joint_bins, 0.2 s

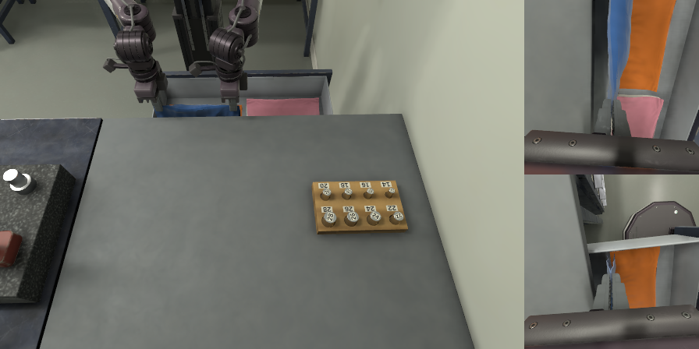R joints -5 4 -39 96 33 -89 93, 353 -42 911, 0 0 -100, -100 -5 0, 2. L joints -19 3 -6 107 -23 -87 -58, 339 174 910, 0 0 -100, -100 -5 0, 2. Torso joints 945. Base. Camera 969 285 1626, -49 -2 -87, -5 100 1

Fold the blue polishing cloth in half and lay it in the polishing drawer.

128 128 128 128 128 128 128 1 128 128 128 128 128 128 128 1 128 128 128 128
